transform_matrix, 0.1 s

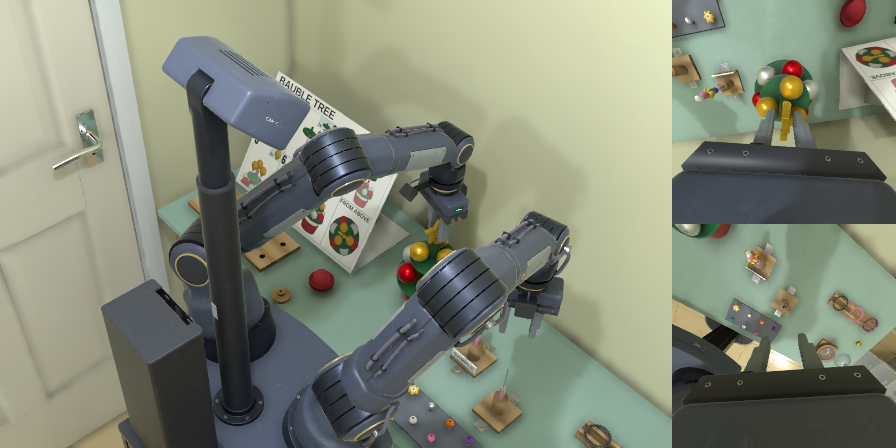R 395 -254 281, 0 1 -100, 60 -80 -1, 40. L 498 37 231, 0 0 -100, 25 97 0, 26. Base. Camera -499 -785 1497, 47 54 -70, 76 -65 2
right matrix: 0.803 0.597 -0.002 0.395 0.597 -0.803 0.005 -0.254 0.002 -0.005 -1.000 0.281; gripper: 0.040
left matrix: -0.969 0.245 0.001 0.498 0.245 0.969 0.003 0.037 -0.001 0.004 -1.000 0.231; gripper: 0.026
base: 0.000 0.000 0.000

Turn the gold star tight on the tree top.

right matrix: 0.803 0.597 -0.001 0.395 0.597 -0.803 0.004 -0.254 0.001 -0.004 -1.000 0.281
left matrix: -0.970 0.245 0.003 0.498 0.245 0.970 -0.004 0.038 -0.004 -0.003 -1.000 0.230; gripper: 0.000
